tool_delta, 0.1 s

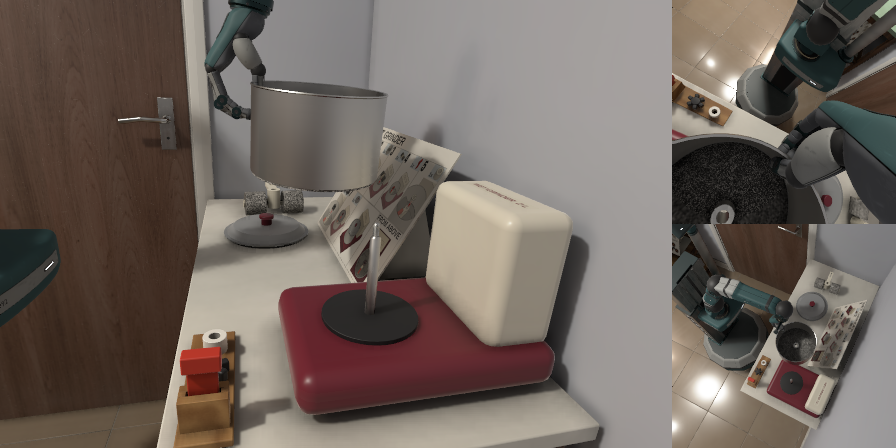R -120 48 640, 45 89 -4, -89 45 -1, 1, tips 16 43 121, 17 59 121, 6 60 118. Base. Camera 1149, 1 33 94, 100 -4 0

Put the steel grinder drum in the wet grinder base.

R535469512506504510499t501522489i503481491m499486492 B500500500
